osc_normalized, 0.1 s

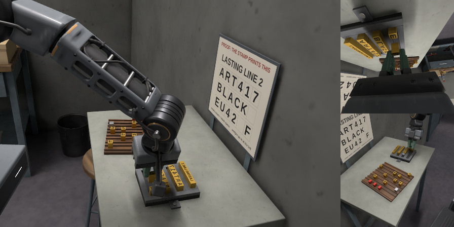R 536 27 935, -9 38 -92, -97 -24 0, 15. Camera 512 -533 1369, 9 89 -45, 99 -6 8

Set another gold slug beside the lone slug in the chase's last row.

[-0.002, 0.001, -0.003, 0.000, 0.000, 0.000, 1.00]
